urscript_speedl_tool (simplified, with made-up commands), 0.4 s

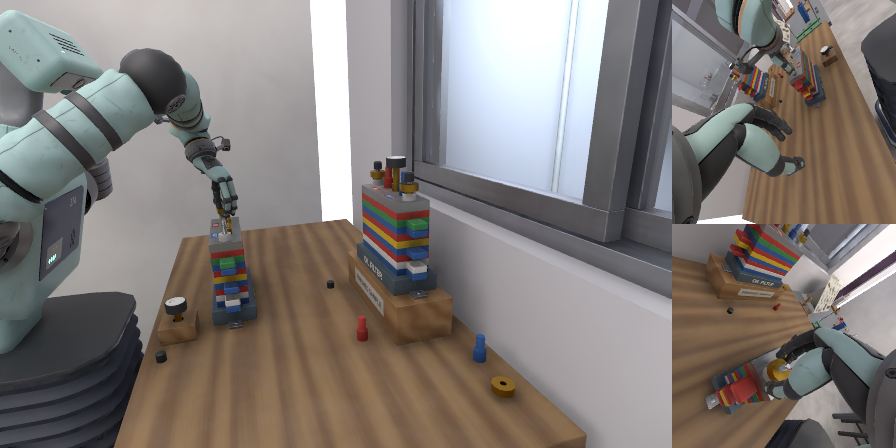R -247 202 834, 0 100 0, 62 0 -78, 35, tips 12 15 105, 20 63 106, 4 63 106. L -364 139 1083, 0 100 0, -70 0 71, 34, tips 13 -16 104, 20 -62 105, 5 -63 105. Base. Camera 1180, -1 28 96, 100 5 0

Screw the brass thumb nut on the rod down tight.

right: speedl(in_tool([0.001, -0.002, -0.001, 0.00, 0.01, -1.98]), a=5)
right: rq_move(133)
right: set_thumb([0.000, 0.000, 0.000])
right: set_index([0.000, -0.003, 0.000])
right: set_middle([0.002, -0.002, 0.001])
left: speedl(in_tool([0.000, 0.000, 0.000, 0.00, 0.00, 0.00]), a=5)
left: rq_move(146)
left: set_thumb([0.000, 0.000, 0.000])
left: set_index([0.000, 0.000, 0.000])
left: set_middle([0.000, 0.000, 0.000])
set_base([0.000, 0.000, 0.000])
